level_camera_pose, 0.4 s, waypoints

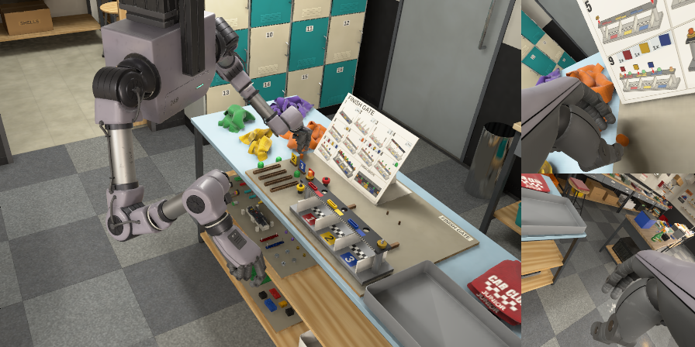R -1 879 854, 0 100 0, 87 0 -50, 43, tips 15 18 124, 23 76 125, 5 76 125, -11 40 65, -27 38 59. L 230 1146 1864, -1 100 0, -50 0 -86, 28, tips 15 -25 124, 22 -68 125, 5 -68 125, -11 -40 66, -27 -38 60. Base. Camera 1203, 2 57 82, 100 -4 0
R500720463500600500587500450043t500500500i500500500m500500500r500500500l500500500 L557787716499600500450500414028t500500500i500500500m500500500r500500500l500500500 B500500500

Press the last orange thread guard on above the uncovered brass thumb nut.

R500720463500600500587500450042i500501500 L557787716500600500450500414028i500499500l500500499
